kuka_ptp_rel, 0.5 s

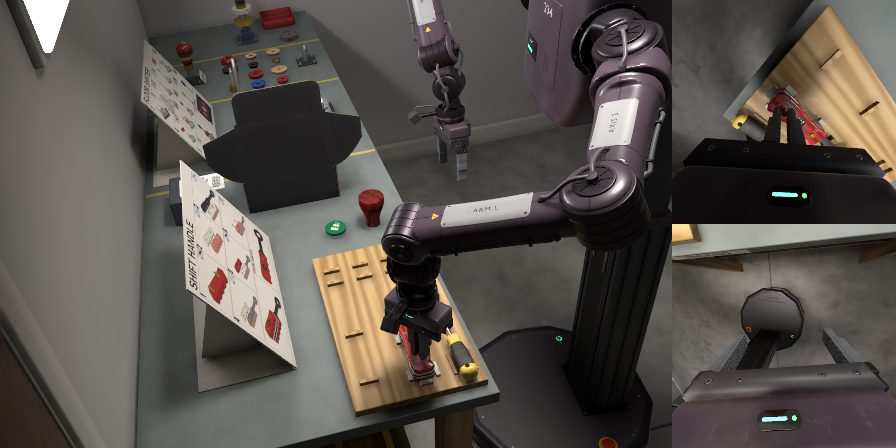R joints -66 147 7 134 -11 -18 146, 254 -208 933, 0 17 -98, 17 -97 -17, 110. L joints 67 64 -92 94 -69 -12 165, 434 349 930, -1 2 -100, 72 -70 -2, 8. Torso joints 880. Base. Camera 553 1126 1851, 0 -79 -62, -99 8 -10

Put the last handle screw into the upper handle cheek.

R: PTP_REL {A1 0.00, A2 -0.01, A3 0.00, A4 -0.04, A5 0.00, A6 0.05, A7 -0.01}
L: PTP_REL {A1 -0.89, A2 -0.66, A3 -0.25, A4 -1.09, A5 1.13, A6 -0.26, A7 -0.56}
L: GRIP(0.0)
